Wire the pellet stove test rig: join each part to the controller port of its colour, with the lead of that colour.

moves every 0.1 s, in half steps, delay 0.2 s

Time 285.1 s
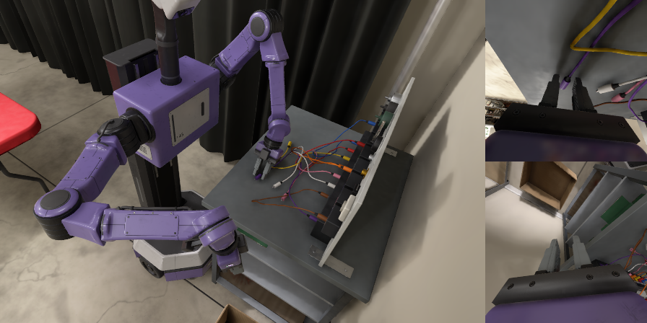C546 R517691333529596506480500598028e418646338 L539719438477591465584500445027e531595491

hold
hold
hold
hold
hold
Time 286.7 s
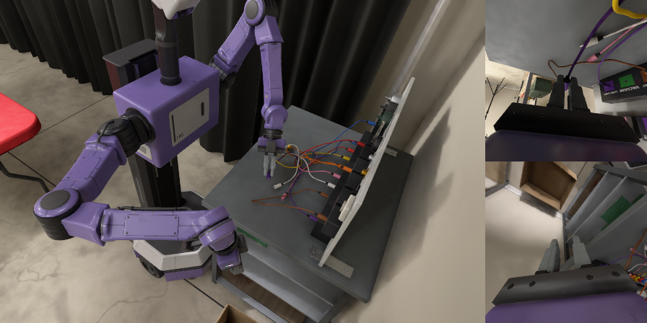C546 R517691333529596506480500598028e419646338 L546697420503579439599491494012e529590507

L616410479507384521500e506504479
L629428479516398525500e520514452
L636454472521418529500e537530430
L630480467522442527500e544542418
L610500467517464521500e539544421
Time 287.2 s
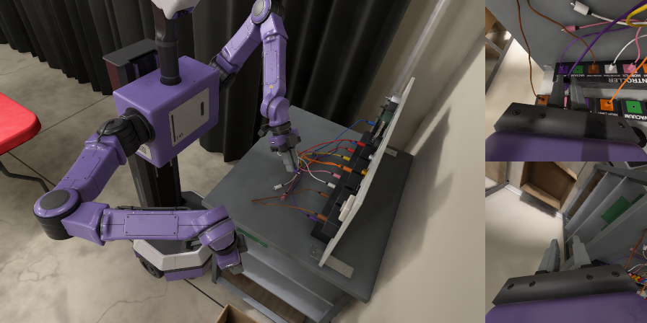C546 R517691334529596506480500598028e419646338 L565681414540580455575500567012e534593510

L583508469513480513500e531538435
L557510476
L536506483503496502500
L520506490
hold
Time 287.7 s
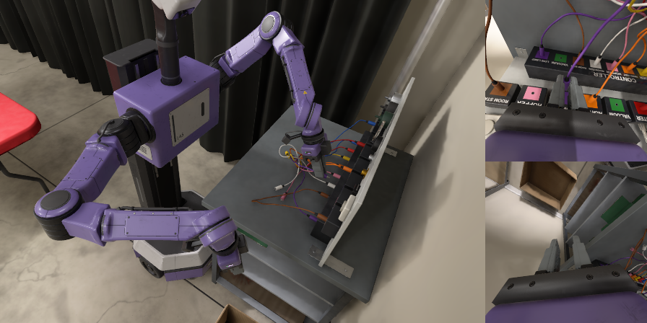C546 R518691333529596506480500598028e419646338 L586679408538589476554500584012e541600497

L504502498
hold
hold
hold
L519500489500498500500
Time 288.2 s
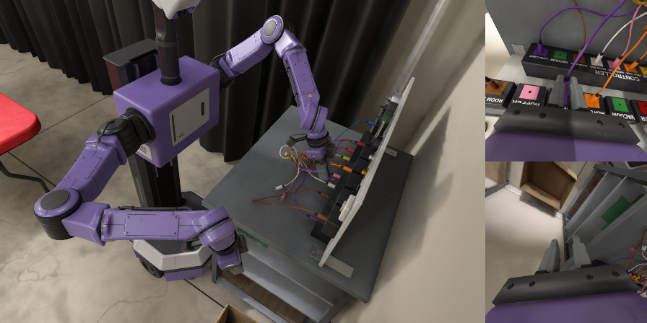C546 R517691333529596506480500598028e419646338 L588680407538590477553500585012e542602495

L536498477
L546498470
L546500470
L540500475498500499500
L535500479497500498500
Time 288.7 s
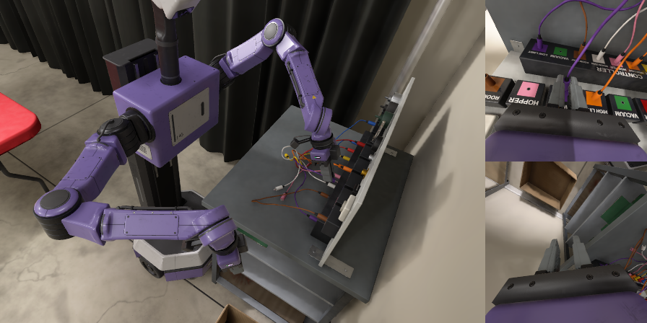C546 R517691333529596506480500598028e419646338 L593680404538590477553500585012e544605491

L529500482
L528500484
L527500485497500495500
L524500486
hold
